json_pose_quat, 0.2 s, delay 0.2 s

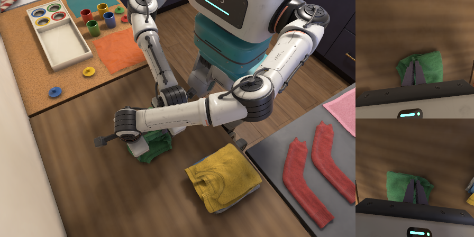R 451 80 51, 0 -24 -97, 14 96 -24, 7. L 567 63 52, -7 -23 -97, -14 -96 24, 6. Base. Camera 681 425 808, -34 -39 -86, -75 66 -1
{"right": {"position": [0.451, 0.080, 0.051], "rotation": [0.008, 0.072, 0.990, -0.123], "gripper": 0.007}, "left": {"position": [0.567, 0.063, 0.052], "rotation": [0.119, 0.990, -0.071, -0.025], "gripper": 0.006}, "base": [0.000, 0.000, 0.000]}

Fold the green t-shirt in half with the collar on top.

{"right": {"position": [0.450, 0.079, 0.045], "rotation": [0.011, 0.070, 0.992, -0.104], "gripper": 0.022}, "left": {"position": [0.567, 0.061, 0.045], "rotation": [0.101, 0.992, -0.072, -0.022], "gripper": 0.022}, "base": [0.000, 0.000, 0.001]}
